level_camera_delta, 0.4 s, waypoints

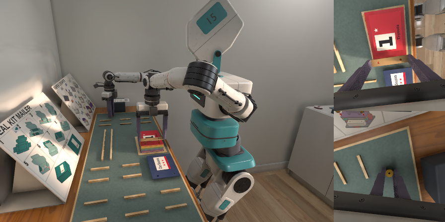R -354 481 1199, 0 100 0, 18 0 98, 21. L -56 424 796, 0 100 0, 97 0 24, 105. Base. Camera 505, 1 35 94, 100 -3 0

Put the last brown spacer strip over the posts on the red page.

R500500500500500500492 L500510498500500500494 B500500500
